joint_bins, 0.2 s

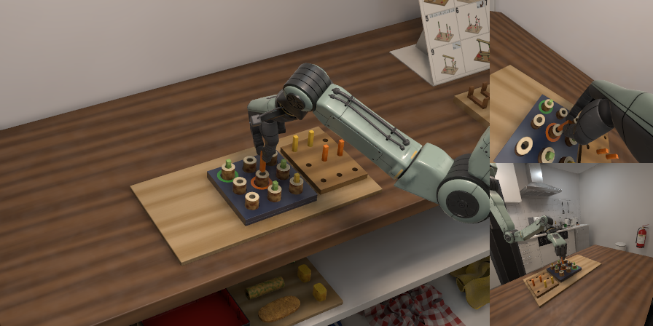R joints -31 11 102 -21 -83 34, 583 237 118, 0 0 -100, 99 -10 0, 0, tips 19 41 149, 22 66 151, 8 53 81, -13 50 71. Torso joints 744. Camera -551 975 1174, 66 -41 -63, -50 -87 3

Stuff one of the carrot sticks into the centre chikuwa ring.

128 128 127 128 129 128 0 128 128 128 128 128 128 128 128 128 128 128 128 128
